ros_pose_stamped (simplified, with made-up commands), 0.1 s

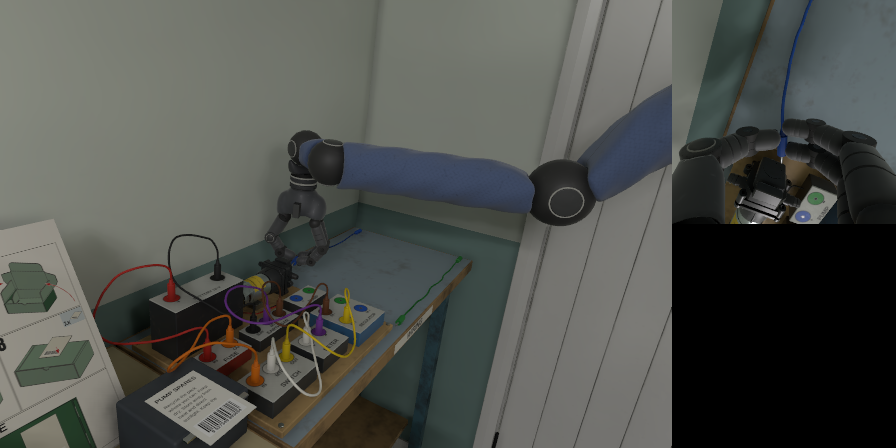R 952 -392 869, 2 -1 -100, -100 3 -2, 3, tips 0 -16 158, 15 7 160, -15 12 160. Base. Camera 742 553 1304, 13 -94 -33, -98 -16 8
pose: {position: {x: 0.9523, y: -0.3924, z: 0.8692}, orientation: {x: -0.698, y: 0.716, z: -0.012, w: 0.005}}
gripper: {position: 0.0032}
thumb: {thumb_x: 0.0000, thumb_y: -0.0158, thumb_z: 0.1579}
index: {index_x: 0.0152, index_y: 0.0072, index_z: 0.1603}
middle: {middle_x: -0.0152, middle_y: 0.0125, middle_z: 0.1598}
base: {forward: 0.0000, left: 0.0000, turn_left: 0.000}

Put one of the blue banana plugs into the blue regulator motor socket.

pose: {position: {x: 0.9407, y: -0.3857, z: 0.9195}, orientation: {x: -0.744, y: 0.667, z: -0.032, w: 0.018}}
gripper: {position: 0.0000}
thumb: {thumb_x: 0.0000, thumb_y: -0.0089, thumb_z: 0.1540}
index: {index_x: 0.0152, index_y: 0.0010, index_z: 0.1569}
middle: {middle_x: -0.0152, middle_y: 0.0066, middle_z: 0.1569}
base: {forward: -0.0001, left: 0.0000, turn_left: 0.000}
